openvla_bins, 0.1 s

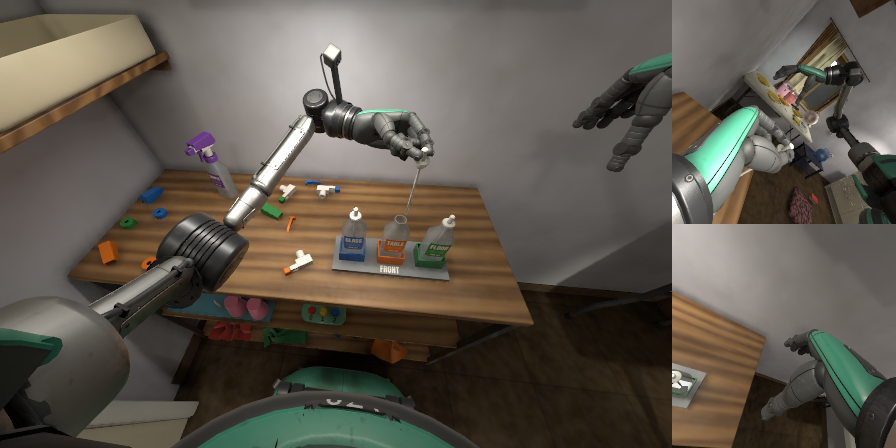R 398 -127 338, 2 62 78, 28 -75 59, 96, tips 15 -12 123, 21 106 124, 4 106 125, -13 107 122, -28 104 102. L 137 -116 360, 39 76 -52, -92 31 -23, 0, tips 15 -37 124, 16 -56 126, 6 -45 63, -10 -42 56, -22 -42 51. Base. Camera 545, -1 -62 -78

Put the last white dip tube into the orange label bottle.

128 128 128 128 128 128 255 128 128 128 128 128 128 128 128 128 128 128 128 128 128 128 128 131 132 124 125 130 1 128 128 128 128 128 128 128 128 128 128 128 128 128 128 128 128 128 128
